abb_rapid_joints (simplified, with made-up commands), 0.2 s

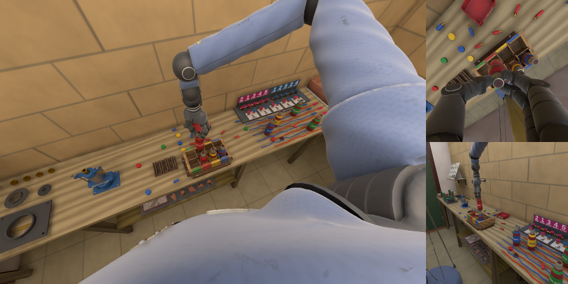R joints 99 27 -113 121 -71 -2 -54, 599 -67 1087, -1 -2 -100, -55 -83 3, 13, tips 0 -19 176, 15 17 178, -15 16 178. Torso joints 925. Base. Head -15 57. Camera 126 -22 1727, 52 -14 -84, -26 -97 0
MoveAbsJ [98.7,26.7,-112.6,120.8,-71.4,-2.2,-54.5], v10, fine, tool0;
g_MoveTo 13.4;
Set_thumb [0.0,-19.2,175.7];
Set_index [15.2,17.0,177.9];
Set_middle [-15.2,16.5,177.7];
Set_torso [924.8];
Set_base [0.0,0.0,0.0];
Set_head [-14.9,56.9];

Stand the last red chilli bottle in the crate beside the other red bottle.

MoveAbsJ [98.0,26.2,-113.0,120.6,-70.7,-2.9,-54.3], v80, fine, tool0;
g_MoveTo 0.0;
Set_thumb [0.0,-2.2,168.0];
Set_index [15.2,2.8,172.1];
Set_middle [-15.2,1.6,171.7];
Set_torso [922.3];
